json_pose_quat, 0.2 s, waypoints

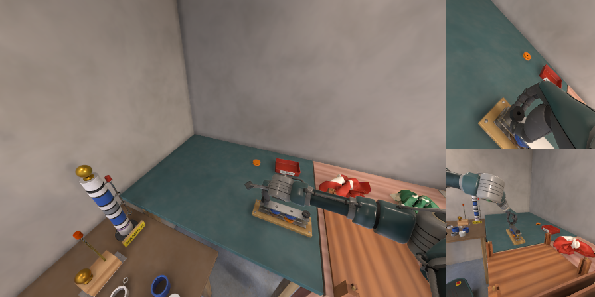R 567 -205 874, -1 -1 -100, 98 -19 -1, 23, tips 16 26 124, 24 65 126, 6 64 125, -9 40 59, -21 40 53. Base. Camera 144 -7 1452, 82 -1 -57, -2 -100 0
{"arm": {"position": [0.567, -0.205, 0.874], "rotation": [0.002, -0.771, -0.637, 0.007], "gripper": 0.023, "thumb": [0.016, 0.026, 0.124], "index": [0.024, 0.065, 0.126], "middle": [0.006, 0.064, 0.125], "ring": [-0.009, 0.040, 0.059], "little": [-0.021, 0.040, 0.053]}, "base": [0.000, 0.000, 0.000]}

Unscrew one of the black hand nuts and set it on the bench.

{"arm": {"position": [0.565, -0.204, 0.875], "rotation": [0.004, -0.523, -0.852, 0.005], "gripper": 0.008, "thumb": [0.015, 0.040, 0.120], "index": [0.022, 0.054, 0.122], "middle": [0.006, 0.054, 0.121], "ring": [-0.009, 0.041, 0.057], "little": [-0.021, 0.040, 0.052]}}
